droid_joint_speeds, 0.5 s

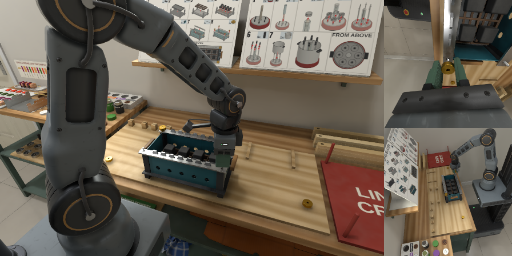R joints 35 8 126 0 46 -141, 348 -200 168, 1 0 -100, 96 27 1, 27. Torso joints 534. Base. Camera -120 -298 560, 79 32 -52, 36 -93 -3

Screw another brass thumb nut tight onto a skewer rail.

[0.00, 0.05, 0.02, 0.00, -0.07, -0.02, 0.83, 0.000, 0.000, 0.000, 0.000]
